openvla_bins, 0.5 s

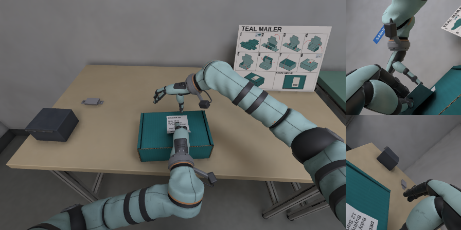R -15 -34 578, -25 61 75, -93 -38 0, 81, tips 13 -10 103, 17 89 104, 3 90 106. L 22 55 517, -6 -12 99, 6 99 12, 0, tips 12 -35 104, 17 -44 105, 4 -45 105. Base. Head 0 40. Camera 529, 0 -68 -73

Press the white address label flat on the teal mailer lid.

118 143 142 128 128 128 254 128 128 128 128 128 128 128 128 128 128 128 128 128 128 128 0 128 128 128 128 128 128 128 128 128 128 128 128 128 128
